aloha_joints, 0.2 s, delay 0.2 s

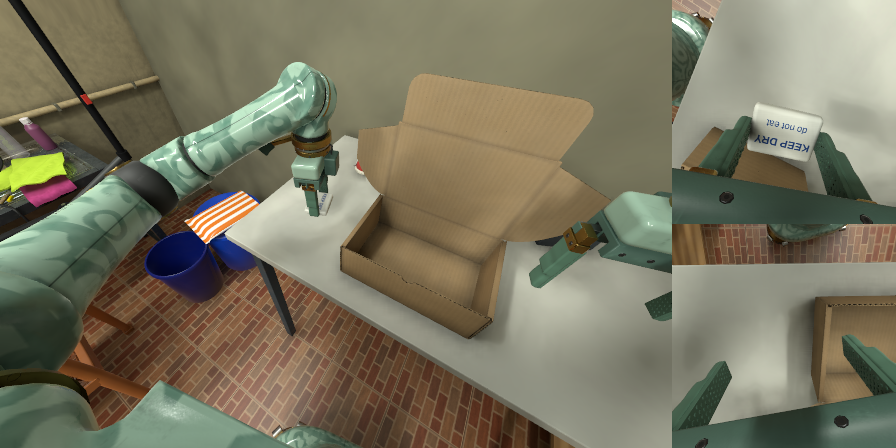R joints 115 55 -84 125 149 -124 115, 408 -219 197, 0 0 -100, 0 100 0, 110. L joints 81 35 -57 97 130 -142 26, 537 192 110, 2 -3 -100, 99 12 1, 63. Torso joints 243. Base. Camera 183 26 456, 64 23 -74, 33 -94 0
[1.411, 0.612, -0.990, 1.696, 2.267, -2.473, 0.457, 0.57, 2.011, 0.952, -1.460, 2.179, 2.604, -2.158, 2.007, 1.00, 0.243, 0.000, 0.000, 0.000]

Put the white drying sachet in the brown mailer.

[1.588, 0.421, -1.155, 1.627, 2.326, -2.420, 0.381, 0.49, 2.016, 0.953, -1.459, 2.179, 2.609, -2.160, 2.009, 1.00, 0.241, 0.000, 0.000, 0.000]
